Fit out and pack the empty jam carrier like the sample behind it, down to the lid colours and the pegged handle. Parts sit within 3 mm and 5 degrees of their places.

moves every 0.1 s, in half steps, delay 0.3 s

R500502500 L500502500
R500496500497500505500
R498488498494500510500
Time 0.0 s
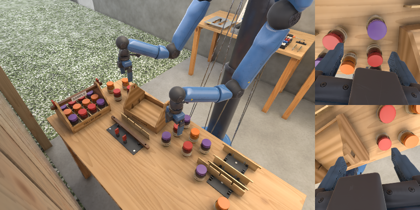C543 R446672503500600500445500584094e519637525 L517691414500600500445500584094e593643438

R497478497491500514500
R495470497486500520500
R498474498488500519500
R498482498491500514500
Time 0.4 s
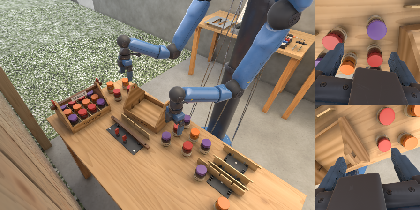C543 R446670502495600497445500583094e521638525 L517691414500600500445500584094e593643438

R498492498
hold
R500502500500500500500
hold
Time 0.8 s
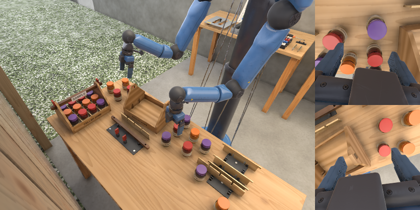C543 R445665502483598489445500584094e525640527 L517691414500600500445500584094e593643438

hold
hold
hold
R500504500
R500504500
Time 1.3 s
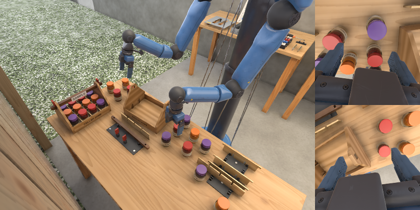C543 R445665502483598489445500583094e525640527 L517691414500600500445500584094e593643438

hold
hold
B500499501
B503491507
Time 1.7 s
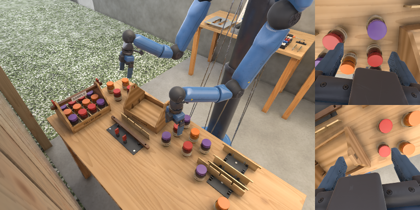C543 R445665502483598489445500583094e526640527 L517691414500600500445500584094e593643438

B508478517
B513464528
B517454536
B520448540
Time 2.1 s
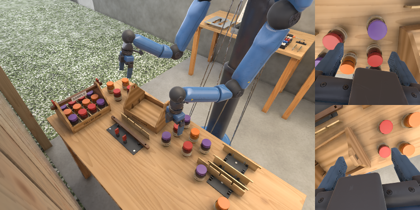C543 R444664500483598489444500583094e524640528 L517691413500600500444500583094e592643439

B521448541
B519452538
B515460532
B511472524
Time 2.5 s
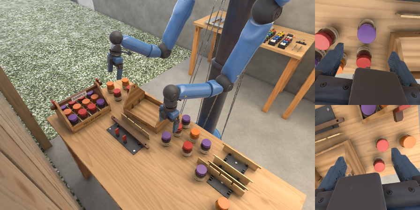C543 R426665496484598487435500576094e506640531 L509691417500600500435500576094e583643449

B506486514
hold
hold
hold
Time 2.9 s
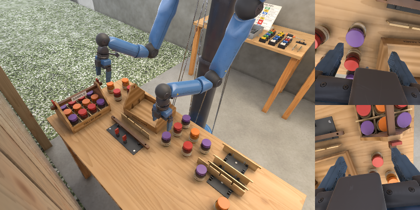C543 R412665489486598485428500570094e487640532 L502691419501600500428501570094e571643459

hold
hold
hold
hold
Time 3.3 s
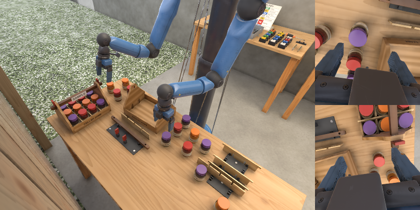C543 R414664488485598485428500569094e486640531 L504691418500600500428500570094e571643459

hold
hold
hold
R510508492502508500460 L512504491500492500460
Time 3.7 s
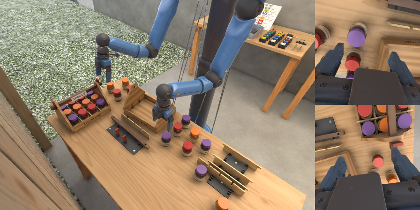C543 R413665489486598485428500569094e486640531 L502691419500600500428500570094e571643459

R518518482503516497460 L524508480502484500460
R529526473503524495460 L537510471503474497460
R537532465505532493500 L545512465503468497500
R543534462505534493500 L550512460502466498460
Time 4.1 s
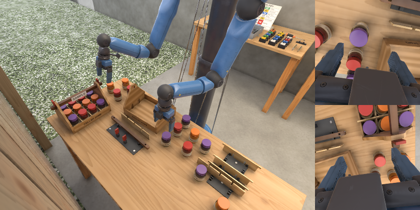C543 R415666487486598487431500572094e487641531 L505691417500600500425500566094e572643459

R545532461505534493460 L552512460502466498460
R543532462503534493460 L550512460504466499460
R541532462503534493470 L549512460504466499465
R543534462502534491500 L549512462503466497500
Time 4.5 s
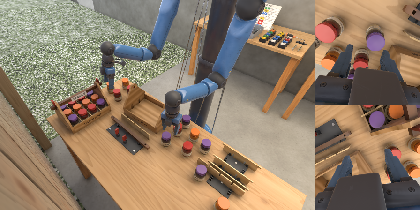C543 R423672480488599493450500587061e490641529 L515693409501600503412500547054e575644458

R542532460502534491500 L549512462503466497500
R542532460500534492500 L549514460504464499500
R542532460500534492500 L549512460504466499500
R542532460500534492500 L550512460502466500500
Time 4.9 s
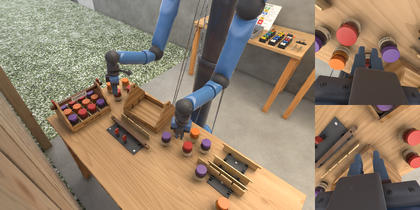C543 R432679471493600498475500597024e493641525 L526695400501600506402500522014e579644456

R542532460500534492500 L550512460502466500500
R543534462498534492500 L549512460504466499500
R542532460498534490500 L547512461504466501500
R542532458498534490500 L547512461502466502500
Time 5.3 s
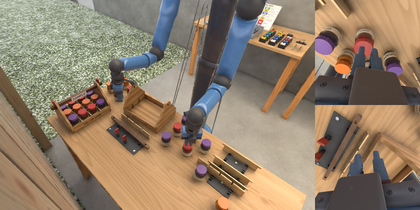C543 R442686462499600500501500600024e494641522 L537698391499600509400500494014e581644453

R542532458496534493500 L549512460502466500500
R542532460496534493500 L549512460504466499500
R542532460496534493500 L549512460504464501500
R542532458496534493500 L549512460502464502500
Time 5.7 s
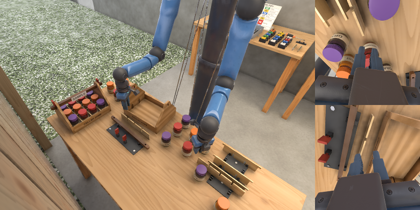C543 R451693453505600499527500596024e495640518 L548700382496599512405500468014e583644449

R542532458494532493500 L549512460502466502500
R538530461494532493500 L545510461502468502500
R535528463494530493500 L542510466502470502500
R524520472495522495500 L531508475500478502500
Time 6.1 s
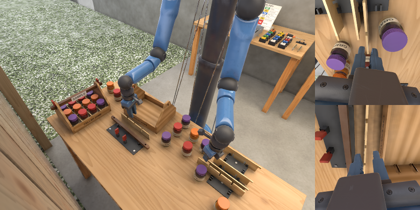C543 R460700443510599494551500586024e496639515 L559703373491599513417500444014e586642443

R517514484498512498500 L519506483500488500500
R509506494498506500500 L509504494500494500500
R502504500
hold
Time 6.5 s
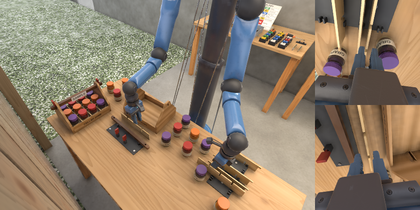C543 R467705436512599489567500574024e498638513 L566704367487598513430500429014e588641438

hold
hold
hold
L498502500
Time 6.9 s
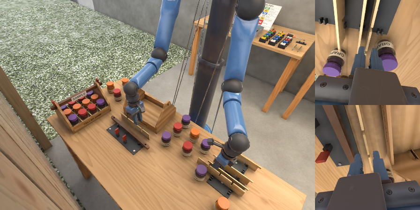C543 R468706436512599488568500573024e498638513 L567704366487598512431500428014e588640438

R498502500 L498504500
hold
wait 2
L508508492
L518514482
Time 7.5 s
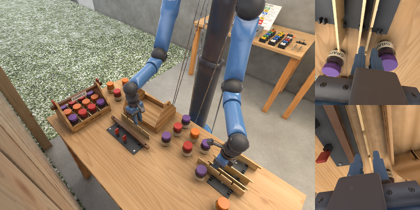C543 R468706436512599488568500573024e498638513 L567705366487598512431500428014e588640438

L523518476
R498502500 L525522476
R490512508 L518522482
R482522518 L510524492
